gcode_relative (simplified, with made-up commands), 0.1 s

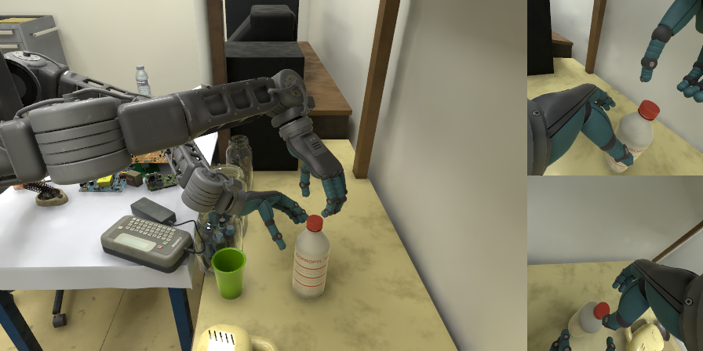R 718 -171 265, -1 0 -100, 57 -82 0, 56, tips 15 12 124, 21 82 126, 4 82 125, -12 83 122. L 675 -135 158, 60 -48 -64, -63 -78 0, 94, tips 15 8 124, 21 -101 125, 4 -101 125, -12 -102 122. Camera 532 -710 670, 11 84 -53, 99 -13 0

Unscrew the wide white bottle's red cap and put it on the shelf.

T1 G91 G1 X-1.2 Y-0.6 Z-2.0 A0.1 B0.0 C-1.8 S56.2
T2 G91 G1 X7.6 Y-7.1 Z-6.4 A0.0 B0.0 C0.0 S91.8
T2 M100 (thumb) 0.1 1.7 -0.4
